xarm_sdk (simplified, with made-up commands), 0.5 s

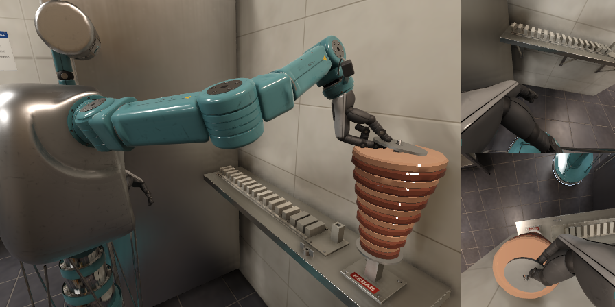R 456 -689 368, 34 -85 -41, -9 40 -91, 0, tips 15 41 124, 16 54 125, 6 45 63. L 227 50 55, -29 -70 -65, -90 -3 44, 96, tips 15 12 123, 21 -106 124, 4 -106 125. Base. Camera -135 -791 509, 70 65 -31, 68 -73 -2
right.set_servo_cartesian([456.3, -689.2, 368.0, -114.0, 3.6, -159.9])
right.set_gripper_position(0)
right.move_thumb(14.9, 40.6, 123.7)
right.move_index(16.5, 53.5, 125.3)
right.move_middle(6.4, 44.6, 62.8)
left.set_servo_cartesian([227.4, 50.3, 55.3, 146.0, -38.6, -65.4])
left.set_gripper_position(850)
left.move_thumb(15.2, 12.0, 123.1)
left.move_index(21.2, -105.6, 124.2)
left.move_middle(4.1, -106.2, 125.3)
base.move(0.0, 0.0, 0.0)

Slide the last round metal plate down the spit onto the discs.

right.set_servo_cartesian([455.4, -687.3, 372.8, -114.1, 3.6, -160.0])
right.move_thumb(14.9, 38.9, 123.7)
right.move_index(16.4, 55.3, 125.1)
right.move_middle(6.4, 44.6, 62.6)
left.set_servo_cartesian([227.4, 50.2, 55.3, 146.0, -38.6, -65.4])
